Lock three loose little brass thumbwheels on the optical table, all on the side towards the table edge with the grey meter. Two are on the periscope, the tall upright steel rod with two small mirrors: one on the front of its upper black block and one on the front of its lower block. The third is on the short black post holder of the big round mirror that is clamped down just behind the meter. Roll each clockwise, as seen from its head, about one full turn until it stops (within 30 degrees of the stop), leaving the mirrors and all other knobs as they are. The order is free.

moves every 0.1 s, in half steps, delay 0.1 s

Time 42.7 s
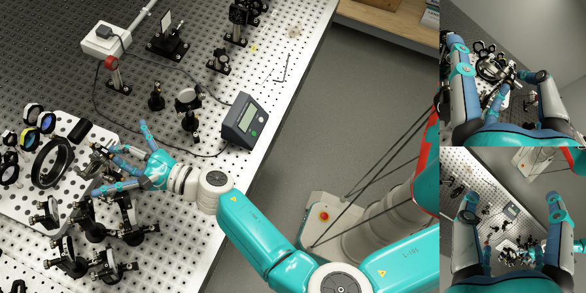C561 R568613410499600500456500410126t500427623i572500623m500572623r428500623e627595433 L456683347408506538497400508021t500518623i590500614m500484622r406500611e551661273

L508498495
L508510495
L504520496m500499500
L496516502504500498500m500501499
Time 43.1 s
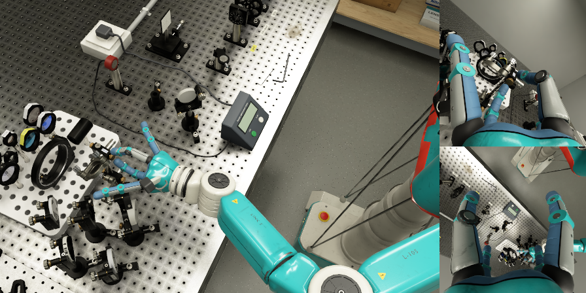C561 R568613411500600500456500410126t500427623i572500623m500572623r428500623e627595433 L457685346408505538498400508024t500518623i590500614m500480625r406500611e552662272

L490506505508500499500m500502499
L490500505506500498500
L492498503504500498500
hold
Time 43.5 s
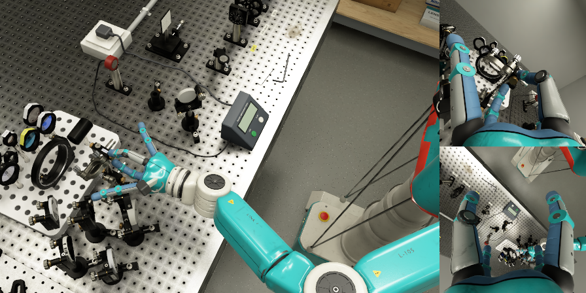C561 R568613411500600500456500410126t500427623i572500623m500572623r428500623e627595433 L454686347408505539496400504023t500518623i590500614m500482624r406500611e551664274

hold
L502496500
hold
Lt500496500i506500495m500505500
Lt500495500m500506500
Lt500495500m500506499
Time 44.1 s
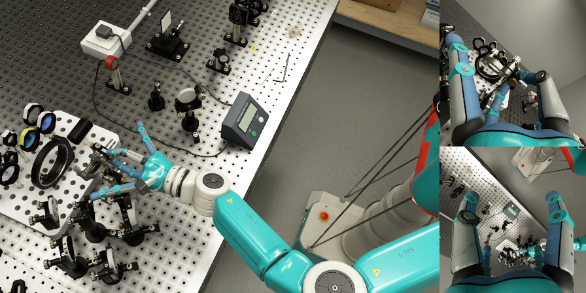C561 R568613411500600500456500410126t500427623i572500623m500572623r428500623e627595433 L454686347408505539496400504017t500515623i593500611m500485624r406500611e551664274

Lt500497500i503500497m500503499
Lt500495498i501500499m500509496r498500498
L502496500t500489494i498500502m500518490r501500500
Lt500484489i496500503m500526482r503500502
L502496500i494500504r504500503
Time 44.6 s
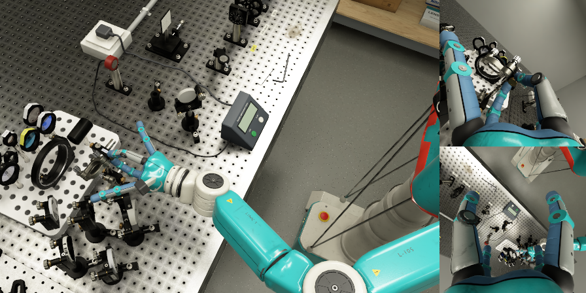C561 R568613411500600500456500410126t500427623i572500623m500572623r428500623e627595433 L454686347408505539496400504010t500512622i594500611m500488623r409500613e551664275

Lt500485490i494500505m500525483r503500503
Lt500484491i494500504m500525483r502500501
Li494500504r501500501
Lt500484490i494500504m500526482r502500501
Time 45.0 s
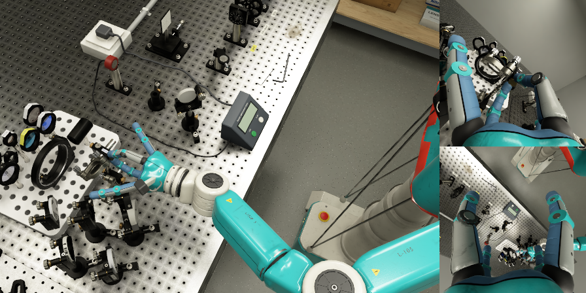C561 R568613411500600500456500410126t500427623i572500623m500572623r428500623e627595433 L454686347408505539496400504009t500511622i585500617m500489622r414500617e551664275

Li494500503r504500502
L502496500494500502500
L502496500481500507500r504500502
L502496498473502512500i496500502r505500502
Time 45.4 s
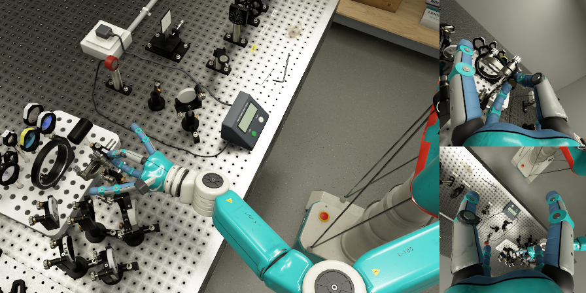C561 R568613411500600500456500410126t500427623i572500623m500572623r428500623e627595433 L454686347408506539497400507008t500511622i580500620m500489622r418500619e550663275

L502496498471502512500
L502496498471502512500i496500502r505500502
L502496498469502514500
L502496500469502514500
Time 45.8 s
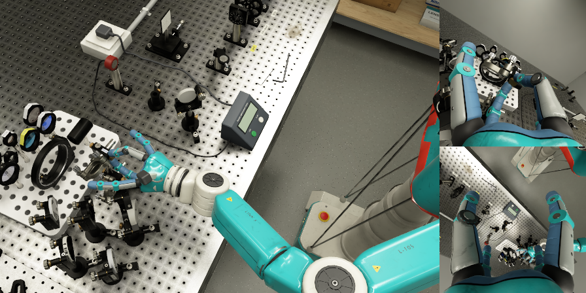C561 R568613411500600500456500410126t500427623i572500623m500572623r428500623e627595433 L454686347408505539507404528009t500511622i576500622m500489623r423500621e550661275

L502496500469500512500
L502496498477500508500
L502496500490502503500
hold
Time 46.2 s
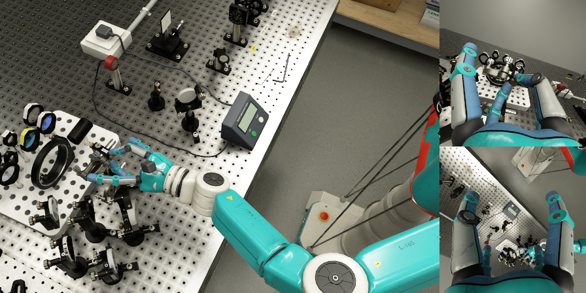C561 R568613411500600500456500410126t500427623i572500623m500572623r428500623e627595433 L454686347408505539514412546009t500511622i575500622m500489623r424500621e550659276

hold
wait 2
L504498502502500500500
L506498504506500498500
L506498506
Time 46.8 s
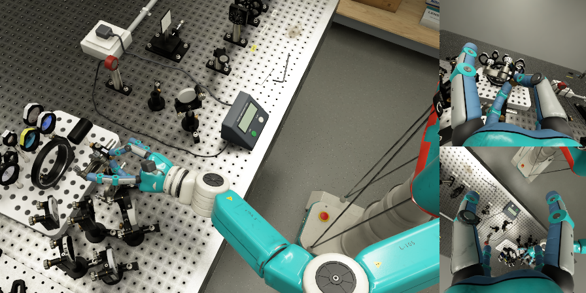C561 R568613411500600500456500410126t500427623i572500623m500572623r428500623e627595433 L454686347408505539514412545009t500511622i575500622m500489623r424500621e550659276

L507498509
L507498511
L507498513
L509498513
